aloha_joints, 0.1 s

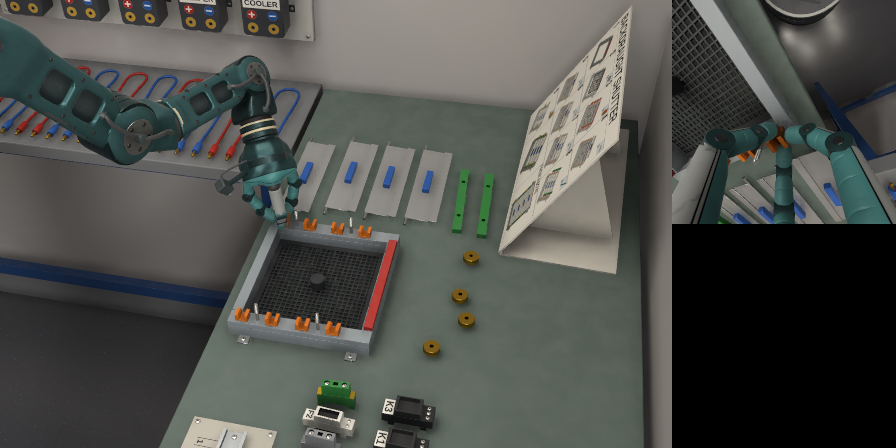R joints -17 29 57 -37 -107 -56, 503 52 47, 6 -7 -100, 34 94 -4, 13, tips 0 -18 152, 9 5 150, -15 8 153. Torso joints 829. Base. Camera -47 -961 1022, 41 63 -66, 82 -58 -4
[-0.300, 0.501, 0.988, -0.648, -1.870, -0.970, 0.09, 0.000, -0.018, 0.152, 0.009, 0.005, 0.150, -0.015, 0.008, 0.153, 0.829, 0.000, 0.000, 0.000]

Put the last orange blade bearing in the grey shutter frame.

[-0.300, 0.501, 0.985, -0.647, -1.869, -0.970, 0.12, 0.000, -0.020, 0.152, 0.010, 0.006, 0.150, -0.017, 0.010, 0.153, 0.829, 0.000, 0.000, 0.000]
